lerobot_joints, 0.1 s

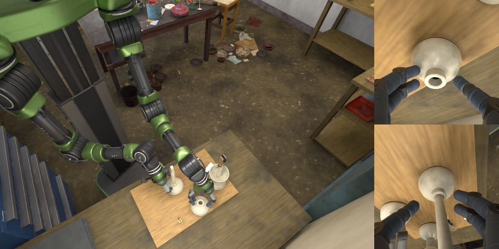R joints -30 1 108 -26 -78 -114, 497 -2 918, 11 28 -95, -86 51 5, 51, tips 0 -35 145, 12 33 146, -12 33 146. L joints -18 21 74 -20 -55 -123, 668 35 873, 14 -28 -95, 89 45 0, 50, tips 0 34 146, 12 -33 147, -12 -32 147. Torso joints 690. Base. Camera 826 -237 1890, -40 45 -80, 76 65 -1
{"right_j1.pos": -30.4, "right_j2.pos": 1.2, "right_j3.pos": 108.1, "right_j4.pos": -25.6, "right_j5.pos": -77.7, "right_j6.pos": -113.9, "right_grip.pos": 40, "right_thumb_x.pos": 0.0, "right_thumb_y.pos": -34.7, "right_thumb_z.pos": 145.0, "right_index_x.pos": 11.5, "right_index_y.pos": 33.3, "right_index_z.pos": 146.2, "right_middle_x.pos": -11.5, "right_middle_y.pos": 33.4, "right_middle_z.pos": 146.3, "left_j1.pos": -17.6, "left_j2.pos": 21.0, "left_j3.pos": 73.6, "left_j4.pos": -20.0, "left_j5.pos": -55.4, "left_j6.pos": -123.2, "left_grip.pos": 39, "left_thumb_x.pos": 0.0, "left_thumb_y.pos": 34.1, "left_thumb_z.pos": 145.6, "left_index_x.pos": 11.5, "left_index_y.pos": -32.5, "left_index_z.pos": 146.5, "left_middle_x.pos": -11.5, "left_middle_y.pos": -32.5, "left_middle_z.pos": 146.5, "t1.pos": 689.9, "forward.pos": 0.0, "left.pos": 0.0, "turn_left.pos": 0.0}

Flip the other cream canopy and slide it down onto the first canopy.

{"right_j1.pos": -29.8, "right_j2.pos": 1.0, "right_j3.pos": 108.7, "right_j4.pos": -24.9, "right_j5.pos": -77.6, "right_j6.pos": -114.3, "right_grip.pos": 44, "right_thumb_x.pos": 0.0, "right_thumb_y.pos": -39.3, "right_thumb_z.pos": 145.0, "right_index_x.pos": 11.5, "right_index_y.pos": 37.9, "right_index_z.pos": 146.2, "right_middle_x.pos": -11.5, "right_middle_y.pos": 38.0, "right_middle_z.pos": 146.3, "left_j1.pos": -17.6, "left_j2.pos": 21.0, "left_j3.pos": 73.7, "left_j4.pos": -20.0, "left_j5.pos": -55.4, "left_j6.pos": -123.2, "left_grip.pos": 36, "left_thumb_x.pos": 0.0, "left_thumb_y.pos": 29.6, "left_thumb_z.pos": 145.6, "left_index_x.pos": 11.5, "left_index_y.pos": -28.7, "left_index_z.pos": 146.6, "left_middle_x.pos": -11.5, "left_middle_y.pos": -28.7, "left_middle_z.pos": 146.6, "t1.pos": 690.0, "forward.pos": -0.1, "left.pos": 0.0, "turn_left.pos": 0.0}
